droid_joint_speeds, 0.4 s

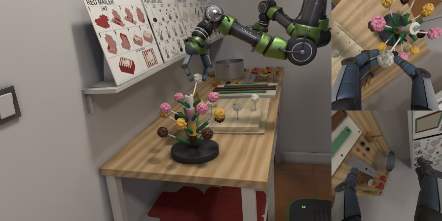R joints 37 -3 129 0 -107 0, 458 -506 308, 68 -52 -52, 41 -31 86, 126, tips 0 -75 146, 12 74 147, -12 74 147. L joints 8 9 114 -32 -84 -153, 538 369 270, 3 20 -98, 70 70 16, 31, tips 0 23 145, 12 -24 146, -12 -25 146. Torso joints 799. Base. Camera 191 1496 507, 38 -88 -29, -92 -36 -12

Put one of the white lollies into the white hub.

[0.00, 0.00, 0.00, 0.00, 0.00, 0.00, 0.00, 0.000, 0.000, 0.000, 0.000, 0.000, 0.000, 0.000, 0.000, 0.000, 0.01, 0.00, -0.03, 0.00, 0.03, 0.01, 0.87, 0.000, 0.000, 0.000, 0.000, 0.000, 0.000, 0.000, 0.000, 0.000, 0.000, 0.000, 0.000, 0.000]
